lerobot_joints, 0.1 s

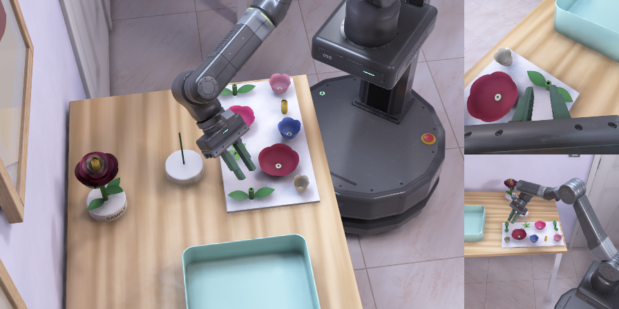R joints 8 56 50 44 77 81, 724 8 76, 12 67 -73, 98 -18 0, 24. Torso joints 366. Camera 1585 596 1477, -50 -36 -79, -54 84 -4
{"j1.pos": 8.3, "j2.pos": 55.7, "j3.pos": 49.8, "j4.pos": 44.1, "j5.pos": 77.1, "j6.pos": 80.8, "grip.pos": 22, "t1.pos": 365.6}

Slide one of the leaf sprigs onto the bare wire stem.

{"j1.pos": 6.3, "j2.pos": 57.5, "j3.pos": 47.6, "j4.pos": 44.3, "j5.pos": 76.0, "j6.pos": 82.4, "grip.pos": 22, "t1.pos": 365.5}
